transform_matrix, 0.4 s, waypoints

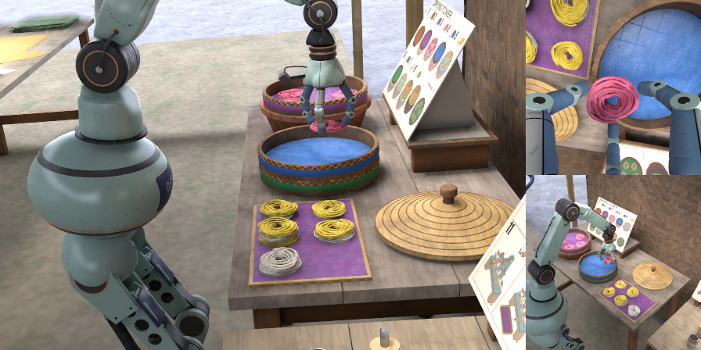R 457 -42 169, 0 -1 -100, 26 96 -1, 73, tips 0 -45 146, 39 22 146, -38 22 146. Base. Camera 387 -1579 690, -5 92 -38, 100 2 -8
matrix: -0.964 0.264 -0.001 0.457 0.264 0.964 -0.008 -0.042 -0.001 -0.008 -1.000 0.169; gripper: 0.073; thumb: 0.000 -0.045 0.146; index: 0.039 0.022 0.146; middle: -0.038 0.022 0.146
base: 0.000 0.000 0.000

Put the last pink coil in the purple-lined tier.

matrix: -0.959 0.282 0.000 0.462 0.282 0.959 -0.004 0.106 -0.001 -0.003 -1.000 0.182; gripper: 0.058; thumb: 0.000 -0.035 0.144; index: 0.024 0.014 0.143; middle: -0.024 0.015 0.143
